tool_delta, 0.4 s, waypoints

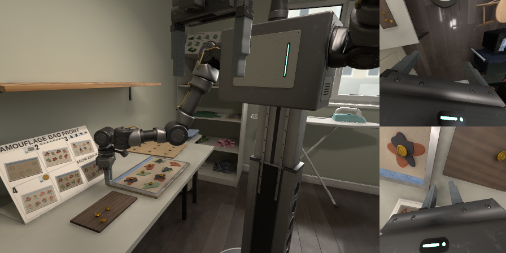R -362 459 838, 0 100 0, 13 0 -99, 30. L 23 -16 329, 0 100 0, 72 0 -70, 110. Base. Camera 524, 1 23 97, 100 -2 0

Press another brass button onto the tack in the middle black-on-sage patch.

R528648510500500500500 L500500500
